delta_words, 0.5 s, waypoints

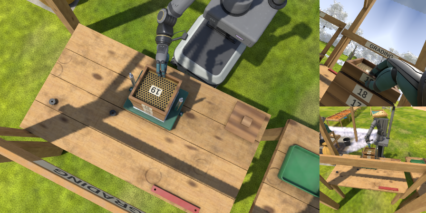R 29 993 282, 7 71 -70, -36 -64 -68, 7, tips 12 29 104, 18 49 106, 3 47 105. Base. Camera 1276, 1 99 15, 100 -1 0

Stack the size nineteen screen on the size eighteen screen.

R right 2 down 3 away 1 tipaway 9 tipright 4 close 7t500512496i499489496m500495498 B500500500
